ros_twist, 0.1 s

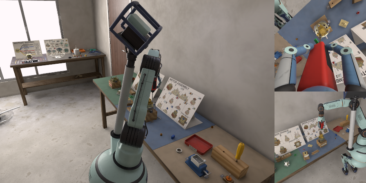R 173 493 295, 1 0 -100, 68 74 1, 40, tips 0 -29 146, 21 12 145, -27 15 146. Base. Camera -126 -756 865, 13 89 -43, 99 -14 1

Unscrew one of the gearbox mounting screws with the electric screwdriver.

twist: {linear: {x: 0.000, y: -0.002, z: -0.014}, angular: {x: 0.00, y: 0.00, z: 0.00}}
gripper: {position: 0.025}
thumb: {thumb_x: 0.000, thumb_y: 0.000, thumb_z: 0.000}
index: {index_x: 0.000, index_y: 0.000, index_z: 0.000}
middle: {middle_x: 0.000, middle_y: 0.000, middle_z: 0.000}
cmd_vel: {linear: {x: 0.000, y: 0.000}, angular: {z: 0.00}}
